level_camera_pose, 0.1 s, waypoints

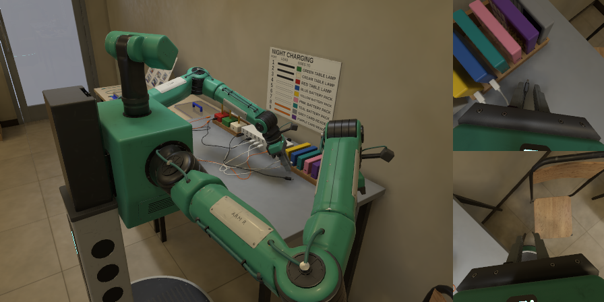R 324 507 690, 25 97 0, -2 0 -100, 25. L 256 659 1170, 47 87 -15, -29 0 -96, 22. Base. Camera 723, 0 45 89, 100 -1 0
R581627422525597500498500400025 L564665542547587485471500404022 B500500500

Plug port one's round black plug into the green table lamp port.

R581627422525597499498500400025 L564670543547587486472499404022
